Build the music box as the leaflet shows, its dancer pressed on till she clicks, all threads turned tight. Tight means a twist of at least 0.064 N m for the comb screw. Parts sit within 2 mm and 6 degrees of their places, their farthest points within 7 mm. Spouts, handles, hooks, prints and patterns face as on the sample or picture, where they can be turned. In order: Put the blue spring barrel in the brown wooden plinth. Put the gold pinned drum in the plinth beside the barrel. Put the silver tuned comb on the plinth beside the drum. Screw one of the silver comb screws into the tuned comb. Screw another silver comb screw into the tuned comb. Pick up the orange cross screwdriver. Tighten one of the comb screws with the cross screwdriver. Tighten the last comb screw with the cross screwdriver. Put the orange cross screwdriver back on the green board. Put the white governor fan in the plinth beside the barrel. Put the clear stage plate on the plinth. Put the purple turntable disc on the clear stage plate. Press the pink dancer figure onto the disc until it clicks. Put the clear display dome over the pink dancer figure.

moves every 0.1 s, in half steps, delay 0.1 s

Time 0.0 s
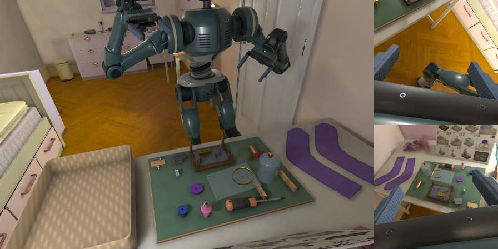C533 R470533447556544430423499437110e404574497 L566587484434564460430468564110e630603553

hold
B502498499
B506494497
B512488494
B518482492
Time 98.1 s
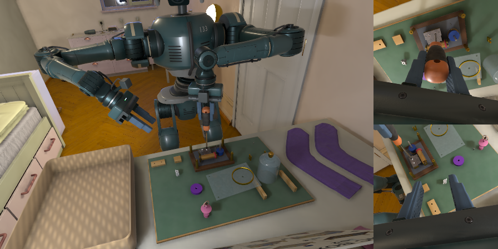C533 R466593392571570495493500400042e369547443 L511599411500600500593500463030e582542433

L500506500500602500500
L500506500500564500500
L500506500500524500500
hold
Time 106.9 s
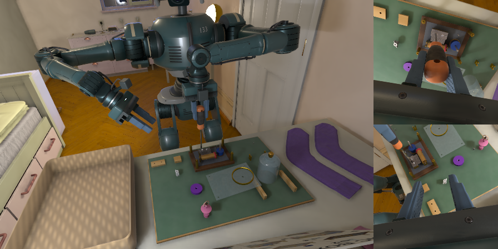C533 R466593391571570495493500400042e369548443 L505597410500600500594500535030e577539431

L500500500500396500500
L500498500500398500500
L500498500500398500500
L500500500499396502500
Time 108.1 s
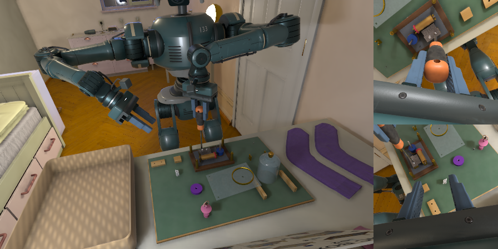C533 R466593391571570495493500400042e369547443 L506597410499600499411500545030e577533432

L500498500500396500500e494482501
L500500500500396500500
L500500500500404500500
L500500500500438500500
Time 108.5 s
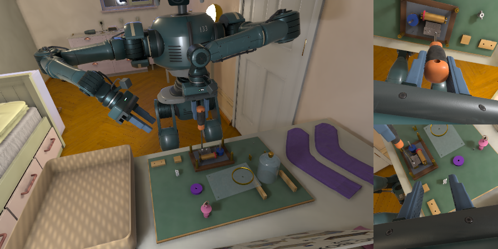C533 R466593391571570495493500400042e369547443 L506597410500600499404500470030e576530432

hold
hold
hold
L502500501
L501502503
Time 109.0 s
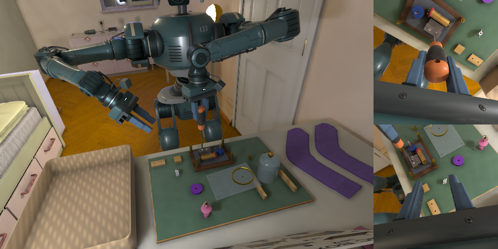C533 R466593391571570495493500400042e369547443 L506597410500600499416500446030e576529432

L501506503
L500508500
L500508500
L500508500500506500500
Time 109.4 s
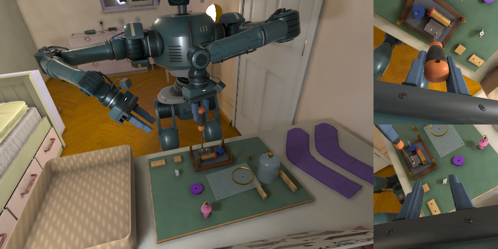C533 R466593391571570495493500400042e369547443 L506598411500600500416500446030e576530432

L502506501500544500500
L502506501500584500500
L502506501503604499500
L502506501503608499500
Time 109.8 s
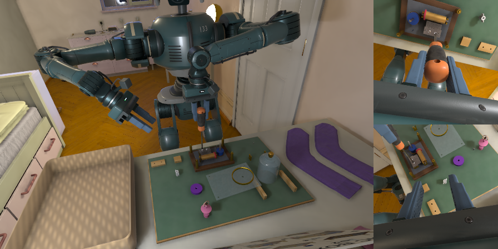C533 R466593392571570495493500400042e369547443 L506598411500600499401499484030e576531432

L502506501502610501500
L504506500502610501500
L503506499502608501500
L503506499500608500500
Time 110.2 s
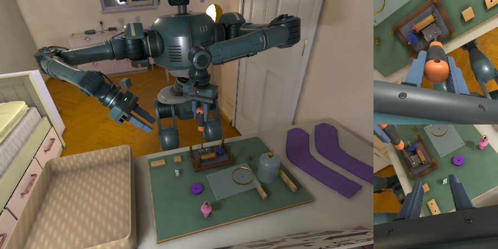C533 R466593392571570495493500400042e369547443 L506598411499600500420499560030e577534432

L500506500501608498500
L501506498501608498500
L501506498500610500500
L501506498502610501500e498506499
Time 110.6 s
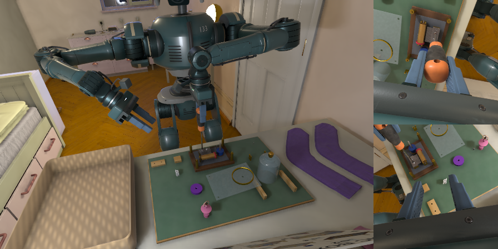C533 R466593392571570495493500400042e369547443 L506598410500600500486500599030e577537432

L501506498502608501500
L499506497501608498500
L498506499500610500500
L498506499500610500500
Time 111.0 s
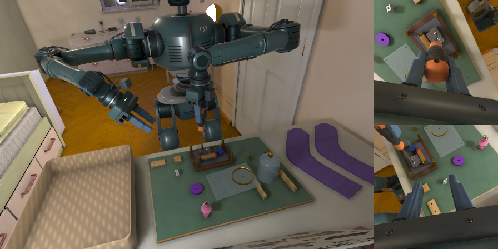C533 R466593392571570495493500400042e369547443 L506598410500600500562500579030e577538432

L498506499500608500500
L498506499500608500500
L498506499500608500500
L498506499500608500500
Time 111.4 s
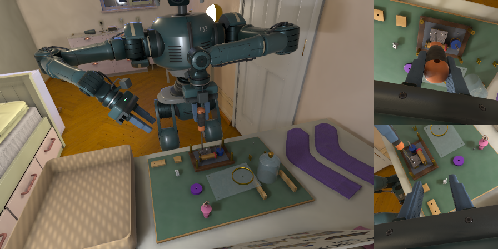C533 R466593392571570495493500400042e369547443 L506598410500600500599500511030e577540431

L497504501500610500500
L497504501500610500500
L497504501500608500500
L499504502502600501500
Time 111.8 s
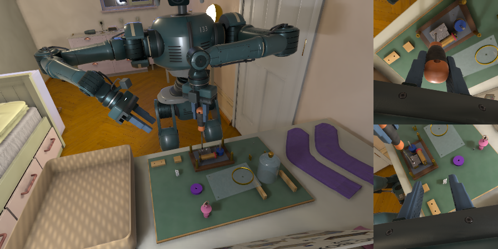C533 R466593391571570495493500400042e369547443 L506598410501600500577499436030e577541431

L499504502500564500500
L499504502500526500500
hold
hold
